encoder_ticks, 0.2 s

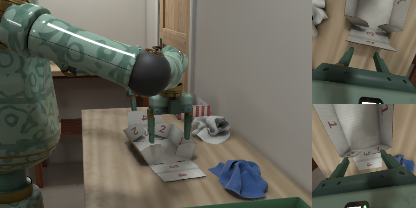R joints 74 29 -85 99 106 -107 9, 446 -108 82, -1 0 -100, 100 7 -1, 94. L joints 39 40 -42 103 100 -105 -12, 444 183 62, 2 -37 -93, -100 -5 0, 60. Torso joints 389. Base. Camera 144 -1097 443, 25 94 -25, 97 -25 1
2895,2376,1078,3170,3252,836,2155,94,2490,2506,1575,3222,3190,855,1912,60,389,0,0,2048

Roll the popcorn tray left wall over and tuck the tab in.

2884,2374,1078,3162,3238,844,2146,94,2490,2506,1575,3221,3190,855,1912,60,389,0,0,2048
